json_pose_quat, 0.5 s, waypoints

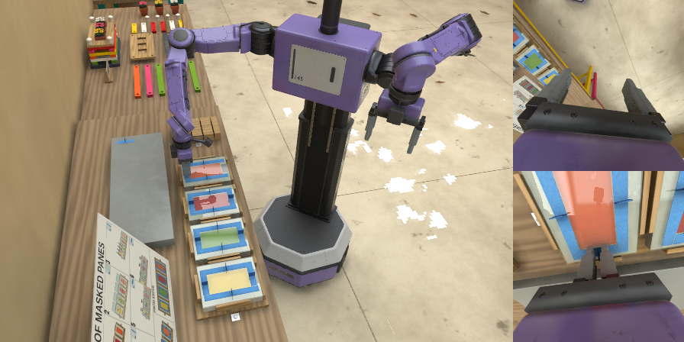R 500 -321 16, 0 0 -100, 76 65 0, 13. L 520 335 424, 0 0 -100, 0 100 0, 94. Base. Camera 1388 400 1054, -66 -32 -68, -46 89 2
{"right": {"position": [0.500, -0.321, 0.016], "rotation": [0.002, 0.419, 0.908, -0.001], "gripper": 0.013}, "left": {"position": [0.520, 0.335, 0.424], "rotation": [0.000, 0.000, 1.000, 0.000], "gripper": 0.094}, "base": [0.000, 0.000, 0.000]}

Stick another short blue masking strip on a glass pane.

{"right": {"position": [0.499, -0.321, 0.018], "rotation": [0.001, 0.415, 0.910, -0.001], "gripper": 0.000}, "left": {"position": [0.521, 0.334, 0.424]}}
